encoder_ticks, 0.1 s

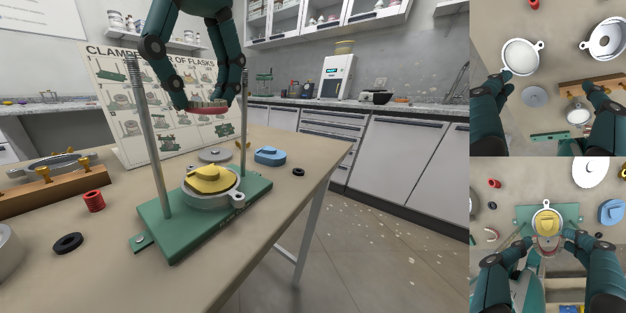R joints 107 64 -70 120 -75 91 -24, 394 -128 165, 0 1 -100, 24 -97 0, 46, tips 0 -32 145, 12 30 146, -12 32 147. L joints 102 61 -77 74 -82 90 -54, 585 263 125, 0 0 -100, 0 -100 0, 110, tips 0 65 145, 12 -63 147, -12 -63 147. Torso joints 450. Base. Head -32 24. Camera 184 -48 177, 78 -48 -41, -52 -85 0
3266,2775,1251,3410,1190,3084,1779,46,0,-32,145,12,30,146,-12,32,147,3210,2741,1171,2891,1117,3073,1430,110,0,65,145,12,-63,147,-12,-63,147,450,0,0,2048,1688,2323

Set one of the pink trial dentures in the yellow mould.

3245,2763,1241,3411,1161,3066,1776,32,0,-24,144,12,25,146,-12,25,146,3210,2741,1171,2890,1117,3074,1430,111,0,64,145,12,-63,147,-12,-63,147,450,0,0,2048,1688,2323
